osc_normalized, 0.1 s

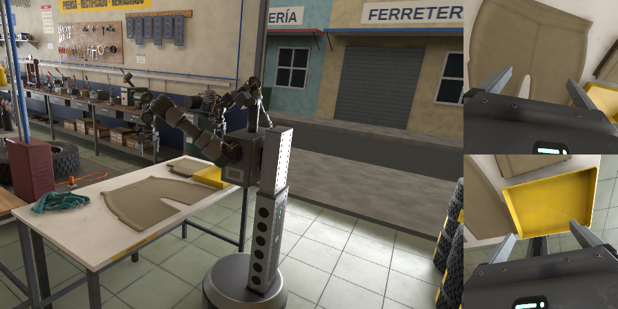R 363 -136 279, 0 0 -100, 0 -100 0, 110. L 562 294 246, 0 0 -100, 0 -100 0, 110. Base. Camera -655 1448 757, 47 -83 -29, -86 -51 7

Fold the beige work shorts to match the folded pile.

[0.000, 0.000, 0.000, 0.000, 0.000, 0.000, -1.00, 0.000, 0.000, 0.000, 0.000, 0.000, 0.000, -1.00, 0.002, 0.000, 0.071]
